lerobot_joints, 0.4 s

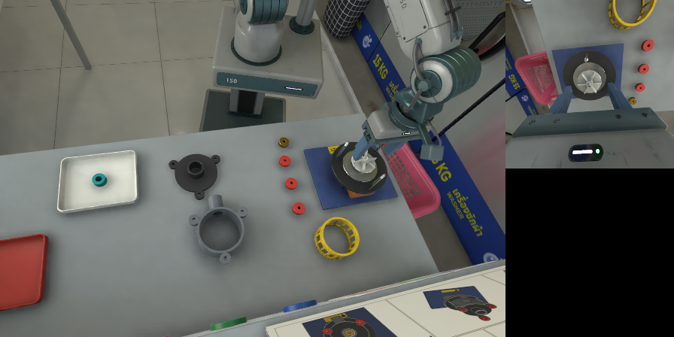R joints -21 24 13 94 -6 62 20, 502 261 948, 0 0 -100, 27 -96 0, 68. Torso joints 416. Camera 844 -38 1463, -46 7 -88, -6 99 11
{"j1.pos": -20.6, "j2.pos": 23.7, "j3.pos": 13.1, "j4.pos": 94.4, "j5.pos": -5.6, "j6.pos": 62.4, "j7.pos": 19.6, "grip.pos": 62, "t1.pos": 416.0}

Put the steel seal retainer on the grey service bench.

{"j1.pos": -20.9, "j2.pos": 25.9, "j3.pos": 12.7, "j4.pos": 97.5, "j5.pos": -6.3, "j6.pos": 57.1, "j7.pos": 20.2, "grip.pos": 62, "t1.pos": 416.1}
